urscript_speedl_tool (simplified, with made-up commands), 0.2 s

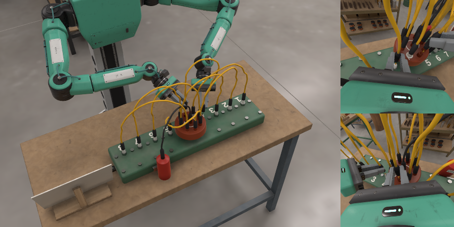R 6 1105 1111, 72 50 -48, -56 -1 -83, 16. L 93 1157 1144, -5 52 -86, -100 0 6, 16. Base. Camera 1320, -4 72 69, 100 5 0

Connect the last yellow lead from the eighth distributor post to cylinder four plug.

right: speedl(in_tool([-0.036, -0.007, 0.010, 0.01, 0.03, 0.02]), a=5)
right: rq_move(255)
left: speedl(in_tool([-0.034, 0.010, 0.015, 0.00, 0.00, 0.00]), a=5)
left: rq_move(255)
set_base([0.000, 0.000, 0.00])
